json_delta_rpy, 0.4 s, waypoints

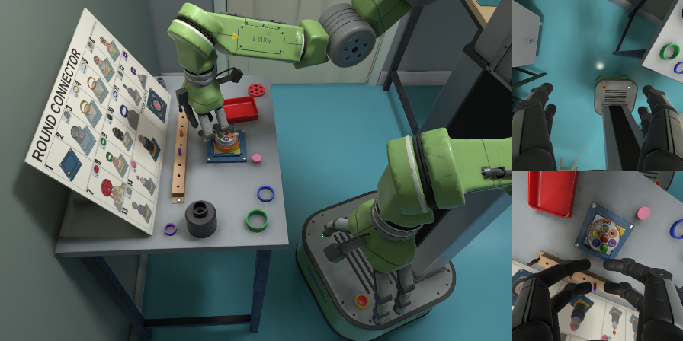R 510 -236 80, -1 0 -100, -14 99 0, 15, tips 18 -16 131, 18 15 130, -18 16 130, -18 -16 131. L 404 201 176, 0 0 -100, 0 -100 0, 126, tips 18 74 147, 18 -74 147, -18 -74 147, -18 74 147. Base. Camera 667 343 749, -26 -52 -81, -92 40 4

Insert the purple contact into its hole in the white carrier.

{"right": {"position": {"x": 49.3, "y": -0.7, "z": -40.7}, "rotation": {"roll": -0.1, "pitch": -0.6, "yaw": -0.8}, "thumb": {"thumb_x": 0.0, "thumb_y": 0.9, "thumb_z": 0.0}, "index": {"index_x": 0.0, "index_y": 0.1, "index_z": -0.1}, "middle": {"middle_x": 0.0, "middle_y": -0.9, "middle_z": 0.2}, "ring": {"ring_x": 0.0, "ring_y": 0.9, "ring_z": 0.1}}, "left": {"position": {"x": -0.1, "y": 0.0, "z": -0.3}, "rotation": {"roll": 0.0, "pitch": 0.1, "yaw": 0.0}}, "base": {"forward": 0.2, "left": 0.1, "turn_left": 0.0}}
